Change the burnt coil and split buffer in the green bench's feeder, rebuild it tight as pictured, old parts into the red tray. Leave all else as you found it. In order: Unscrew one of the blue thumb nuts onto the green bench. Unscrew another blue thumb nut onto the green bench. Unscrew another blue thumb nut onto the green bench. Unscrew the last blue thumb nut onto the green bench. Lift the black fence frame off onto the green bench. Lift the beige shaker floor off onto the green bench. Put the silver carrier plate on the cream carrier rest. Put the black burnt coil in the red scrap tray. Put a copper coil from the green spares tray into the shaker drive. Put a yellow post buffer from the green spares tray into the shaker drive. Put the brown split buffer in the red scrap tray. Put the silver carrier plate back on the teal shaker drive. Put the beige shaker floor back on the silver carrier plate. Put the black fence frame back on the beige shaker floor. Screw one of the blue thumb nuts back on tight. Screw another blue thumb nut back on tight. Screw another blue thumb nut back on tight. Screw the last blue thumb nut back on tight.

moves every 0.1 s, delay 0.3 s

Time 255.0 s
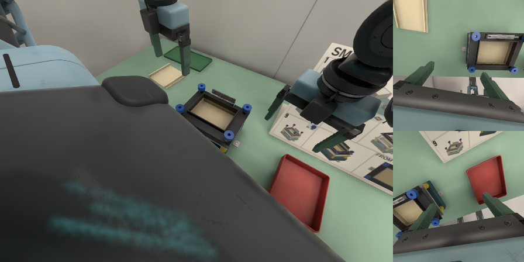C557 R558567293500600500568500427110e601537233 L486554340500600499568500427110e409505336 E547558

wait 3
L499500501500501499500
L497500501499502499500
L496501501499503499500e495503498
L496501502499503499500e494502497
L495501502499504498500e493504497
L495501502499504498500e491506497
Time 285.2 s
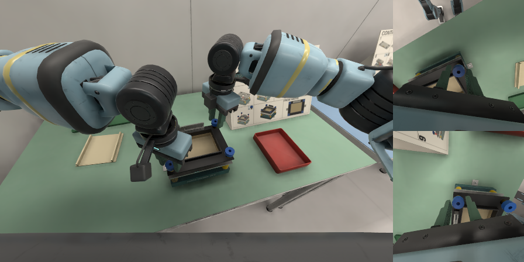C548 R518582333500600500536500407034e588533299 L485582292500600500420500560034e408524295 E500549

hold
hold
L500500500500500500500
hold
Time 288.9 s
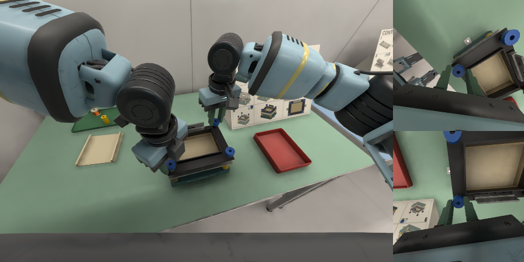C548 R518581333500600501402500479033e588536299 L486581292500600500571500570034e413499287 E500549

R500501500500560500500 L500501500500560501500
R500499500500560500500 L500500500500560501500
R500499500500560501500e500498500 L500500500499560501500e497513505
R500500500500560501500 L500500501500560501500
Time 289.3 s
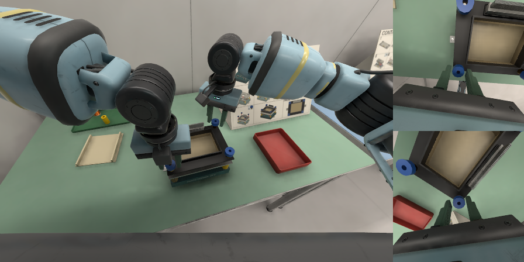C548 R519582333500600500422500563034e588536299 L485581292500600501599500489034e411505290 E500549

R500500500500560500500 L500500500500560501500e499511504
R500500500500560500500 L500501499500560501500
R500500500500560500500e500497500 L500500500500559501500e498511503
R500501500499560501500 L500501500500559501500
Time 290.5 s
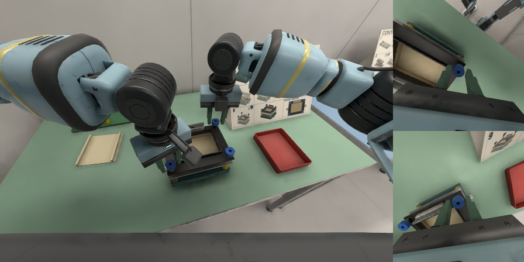C548 R519582333500600500598500479034e588534299 L485582292500600500407500464034e408520295 E500549

R500500500500560501500e500497500 L500500500500560500500e499507501
R500500500500559501497 L500500500500559501497
R500500500500555501507 L500500500500555501500
R500500500500548500500e499496500 L501500500499547501500
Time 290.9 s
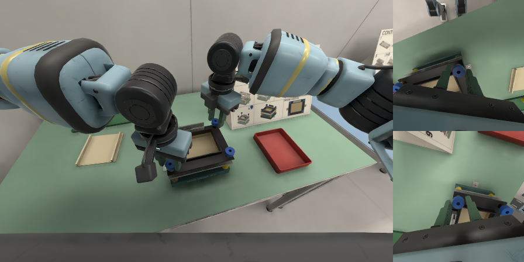C548 R518581333500600501546500411034e588533299 L485581292500600500414500550034e408524295 E500549

R500500500500529500500 L500500500500528500500
L500500500500510500500
hold
R500500500500500500500 L500500500500500500500
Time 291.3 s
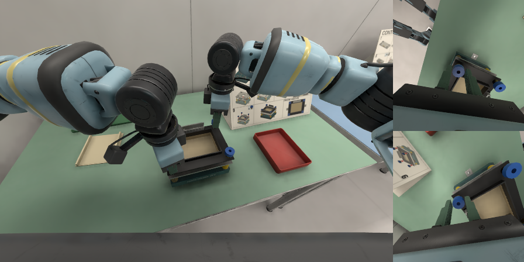C548 R518581333500600500482500402031e588532299 L486581292500600500462500592031e408527296 E500549

hold
L500500500
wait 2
R500500500500480500483 L500500500500480500483e499494499
R500500500500460500500 L500500500500460499500
R500500500500448500500 L500500500500448499500
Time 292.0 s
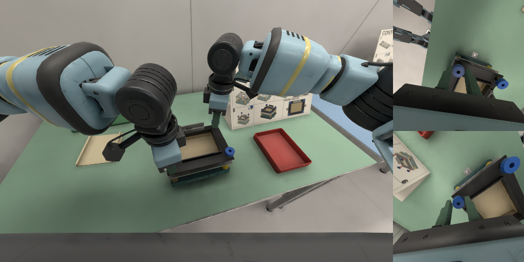C548 R518581333500600500481500402031e588532299 L485581292500600500463500593031e408527296 E500549

R500500500500443500500 L500500500500443499500e501491498
R500500499500440499500 L500500500500440499500
R500500499500440499500e500500500 L500500500500440499500
R500500499500440499500 L500500500500440499500e502491498
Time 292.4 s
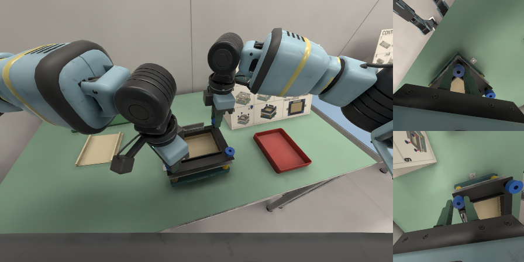C548 R518581333500600500539500408027e588533299 L485581292500600500417500556025e408524295 E500549

R500500499500440499500 L500500500500440499500
R501500499500440499500 L500500500500440499500e500489497
R501500499500440499500 L501500500501440499500
R501500499500440499500e500500500 L501500500501440499500
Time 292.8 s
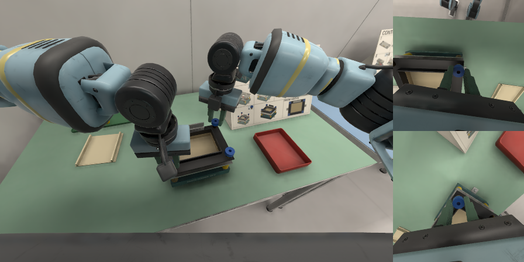C548 R518581333500600501596500472027e588534299 L485581292500600500404500471025e409520294 E500549

R501500499500440499500 L501500500501440498500
R501500499500440499500 L501500500501440498500e499489496
R501500499500440498500 L501500500501440499500
R501500499501440498500e499499500 L501500500501440499500e502487496
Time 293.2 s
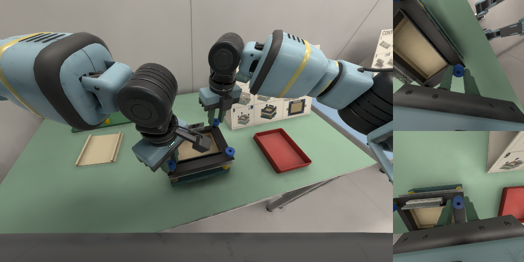C548 R518581333499600500582500557027e589535299 L485581292499600500462499408025e409516293 E500549

R501500499501440499500 L501500500501440499500
R501500500501440499500 L501500501501440499500e502488496
R501500500501440499500 L501500501501440499500
R501500500500440500500e501500500 L501500501501440499500e503485495
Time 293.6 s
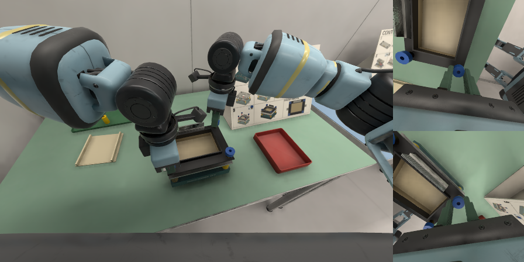C548 R518581333500600500507500600027e588536299 L485581292500600500548500412025e410511292 E500549

R501500500500440500500 L501500501501440499500
R501500500501440500500 L501499501501440499500e504485494
R501499500500440499500 L500498501501440499500
R501498500500440499500e500498500 L500498501501440499500e504483492
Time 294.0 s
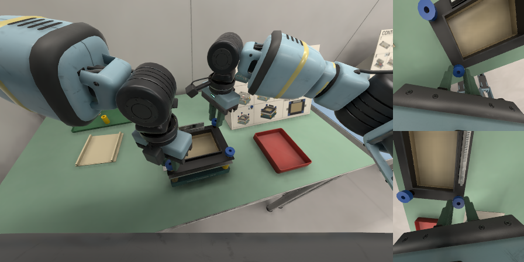C548 R518581333500600500427500569027e588536299 L486581292500600500598500482025e411505290 E500549

R501498500500441500500 L500498500501441499500
R501498500500445500500 L500498500501445499500
R500499500500453499500 L500498500501453499500e506485492
R500500500500472499500 L500499500500472500500
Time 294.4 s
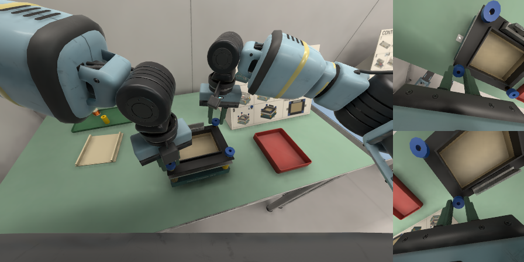C548 R518581332500600500401500486027e588536299 L485581292500600500576500565025e413498287 E500549

R500500500500490500500 L500499500500490500500
hold
hold
R500491500500515500500 L500492500500521500500
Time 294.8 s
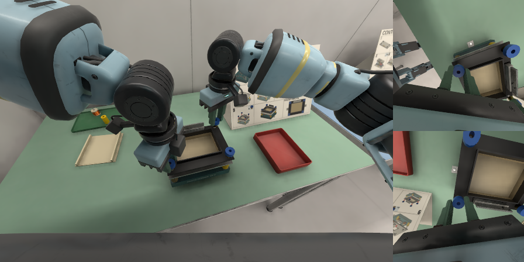C548 R518580332500600500423501436027e588537299 L485580292500600500530500595025e415494285 E500549

R501483500500531500500e500488499 L500483500500542501500
R506481501500542500500e503485498 L496482499500553501500
R513487502500547500500 L491487497499556501500
R522502505500547501500 L482498495499555501500e477516499
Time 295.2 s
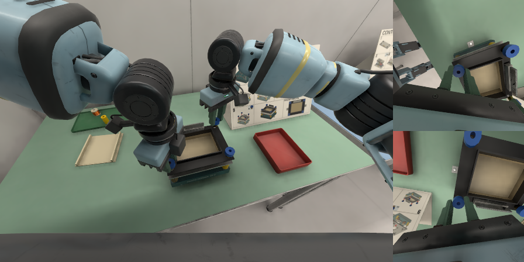C548 R518578332500600500414500448027e588534299 L485578292500600500549500587025e413496285 E500549

R529517506500544500500 L476510494500552501500e473518497
R529532506500537500500 L474526494500545501500e476525500
R524539505500531500500 L476539495500540501500e478530503
R520544504500527500500 L477547495500540501500e481531503
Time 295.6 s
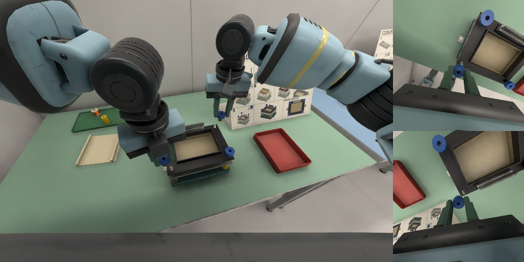C548 R526576334500600500401500513027e594534297 L480574291500600500597500525025e403502285 E500549

R518544504500526500500 L478549495500542501500e483531502
R513539503500530500500 L483544496500547501500e488529503
R508532502500533500500 L489535497500550501500e493521503
R504525501500528500500 L495524498500540500500e498512503
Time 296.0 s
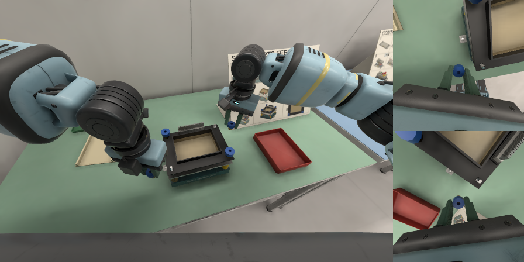C548 R536593336500600500417500556027e602543294 L470592288500600500593500463025e395516286 E500549

R502519500500519500514e501509499 L499514499500525500500e500508502
R500507500501509500511 L500506501500512500500
L500506501500504500514
L500505500500501500511
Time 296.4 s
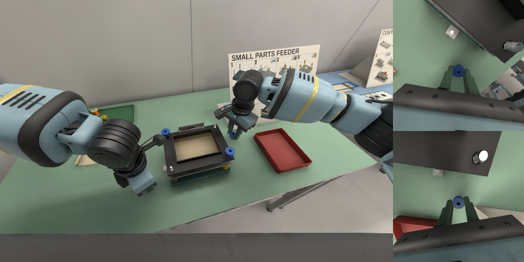C548 R539605336500600500447500585028e603548293 L466604287500600500554500416025e393522286 E500549

R500500500500500500500
hold
hold
hold
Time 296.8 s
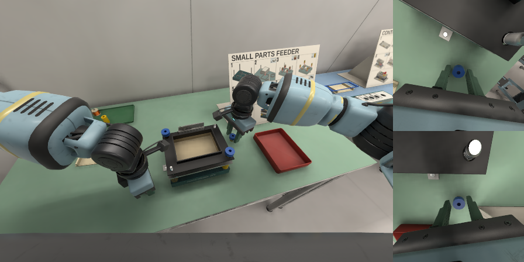C548 R539607337500600501452500588038e603549293 L466607287500600500548500412036e393524287 E500549

R500495500500512500500 L500490500500521501500
R500490500500524500500 L500479501500543501500
R500487500500530500500e500499500 L501472505500552501500e498483494
R500488500500531500500e500495500 L503471509500551501500e500484495
R499487499500534501500e501493500 L506469516500549501500e501489497
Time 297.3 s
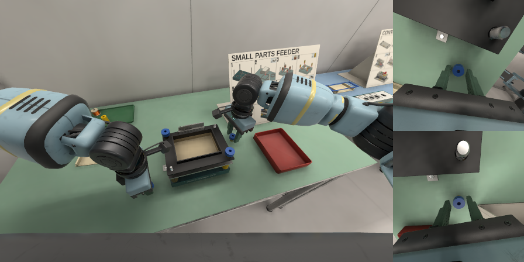C548 R539605337500600501467500595038e603548293 L466603288500600500519500402036e393521286 E500549

R498483497500538501500e501492500 L509468522499548500500e500507502
R498480492500542500500e502492500 L510468527499548501505e502524508
R495473487500544500500e502489500 L509470530500548501500e507519510
R493470481499545501500e502488500 L510473531500549501497e512505509
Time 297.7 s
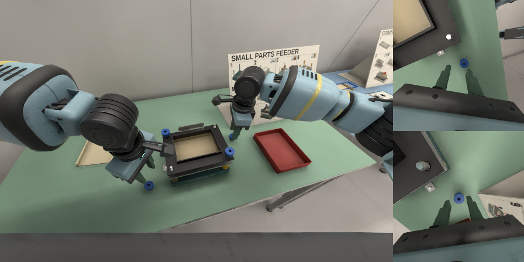C548 R538599336500600500518500598038e603546293 L468590294500600500448500414036e393518286 E500549

R491470478500542501500e502487499 L512474532500550501500e516497510
R491475477500539500500e500488500 L512477532500551501500e517497509
R492479478499540500500e500490500 L510482531500551500500e516499509
R492483479499543501500e501481499 L509486528500551500500e516501508
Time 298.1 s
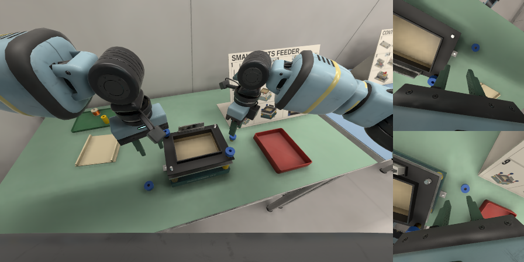C548 R536587329500600501573500568038e604541293 L473577307500600500404500470038e398522290 E500549

R491484479500546501500e502463496 L508491523500550500500e514502507
R490483477500549501500e500448492 L506501516501549501500e509506506
R490483475499550501500e497454491 L503508509501540500500e504509504
R490483474499551501500e497469493 L501508504500522500500
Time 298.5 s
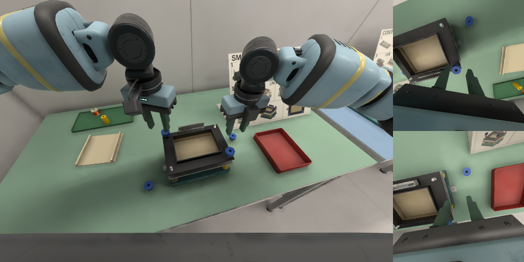C548 R532579319500600501599500511038e605531292 L477571319500600499410500544038e404522293 E500549

R491486475499551501500e497479495 L500506501
R492490479500552501500e495482496 L500504500
R493495483500552501500e496484496 L500502500
R495503488499548501500
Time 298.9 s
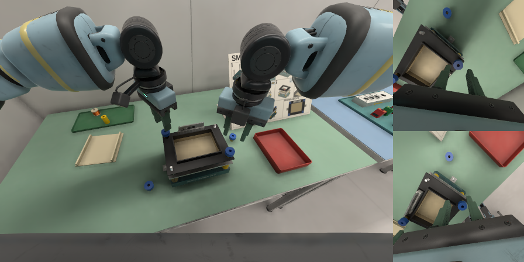C548 R528572309500600501580500441038e604516289 L478574322500600499432500574038e406525295 E500549

R498507494499540500500
R500509498500522500500
R500507500500507500500
R500504500
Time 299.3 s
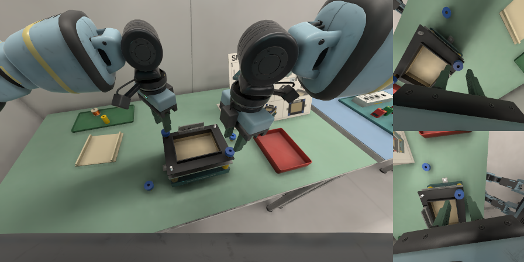C548 R526572303500600500524500403038e602511288 L478574322500600500432500573038e406525295 E500549

hold
R500501500
hold
hold
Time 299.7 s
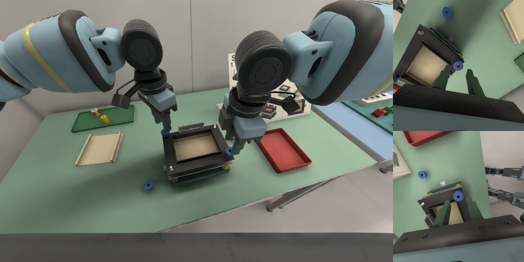C548 R526574303500600500517500402038e602512288 L478574322500600500432500573038e406525294 E500549

hold
R500503500 L500504500
R501508500 L501508500501500500500
R501512500 L501512501
R501513501 L501513501
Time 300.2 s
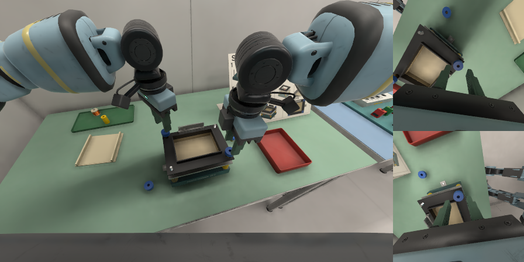C548 R526575303500600500518500402038e602512288 L478575322500600500432500573038e406526295 E500549

R500513500 L500514500
R500511500500500501494 L500512500500500500494
R500508500 L500508500
R500504500500497500482 L500504500500497500479
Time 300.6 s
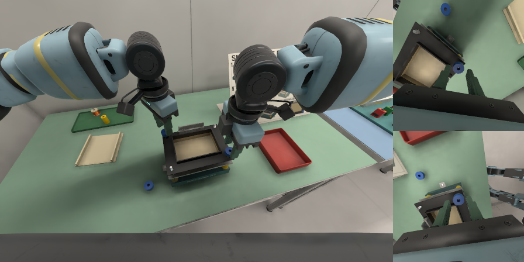C548 R527580303500600500518500402038e602515289 L478580322500600501432500573038e406528295 E500549

R500501500500480499500e498500501 L500502500500480500500
R500501500500461499500 L500501500500462499500
R500501500500449500500 L500501500500449499500e499496499
R500501500500443500500 L500501500500442499500
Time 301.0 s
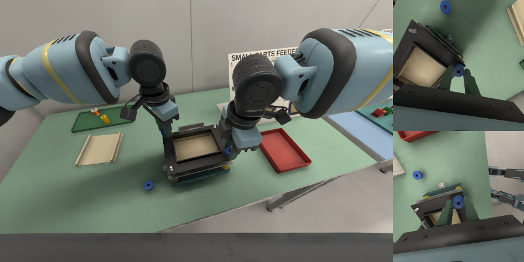C548 R526582303500600500529500404027e602516290 L478582322500600501424500565026e406529295 E500549

R500501500500440500500e501507502 L500501500500440499500e500494499
R500501500501440500500 L500501499500440499500
R500501500501440499500 L500501499500440499500
R500501500501440499500e501508502 L500501500500440499500e500494499
